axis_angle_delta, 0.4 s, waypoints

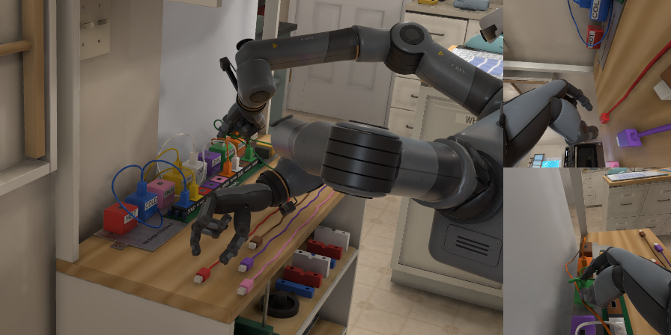R 688 -12 81, 63 10 -77, -7 -98 -19, 2, tips 16 34 123, 25 60 124, 6 45 63, -14 43 57. L 387 430 46, -20 73 -65, -87 -44 -23, 18, tips 17 -22 124, 26 -70 125, 6 -44 75, -13 -41 67. Base. Camera -269 1339 607, 51 -79 -34, -82 -57 8

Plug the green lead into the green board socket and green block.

right position: 0.1 -0.1 -0.6; rotation: 0.80 0.10 -0.59 2.3; gripper: 0.0; thumb: 0.1 1.0 -0.3; index: -0.1 -0.8 -0.3; middle: 0.0 0.0 0.1; ring: 0.0 0.0 0.0
left gripper: 1.8; thumb: 0.0 0.0 0.0; index: 0.0 0.0 0.0; middle: 0.0 0.0 0.0; ring: 0.0 0.0 0.0
